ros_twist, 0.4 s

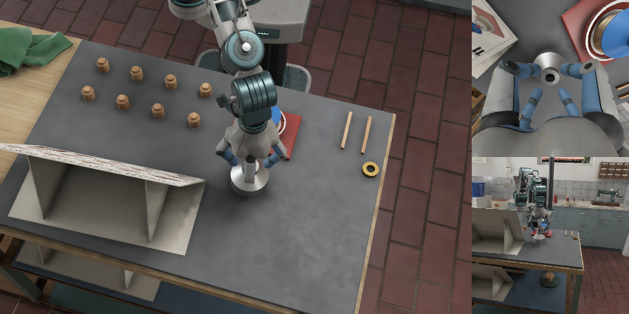R 577 156 109, -1 0 -100, -18 98 0, 54, tips 0 -36 157, 36 0 158, 0 36 158, -36 0 157. Base. Camera 1201 278 1238, -48 -12 -87, -25 97 0

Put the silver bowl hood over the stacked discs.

twist: {linear: {x: 0.001, y: -0.001, z: -0.041}, angular: {x: 0.00, y: 0.00, z: 0.00}}
gripper: {position: 0.054}
thumb: {thumb_x: 0.000, thumb_y: 0.000, thumb_z: 0.000}
index: {index_x: 0.000, index_y: 0.000, index_z: 0.000}
middle: {middle_x: 0.000, middle_y: 0.000, middle_z: 0.000}
ring: {ring_x: 0.000, ring_y: 0.000, ring_z: 0.000}
cmd_vel: {linear: {x: 0.000, y: 0.000}, angular: {z: 0.000}}
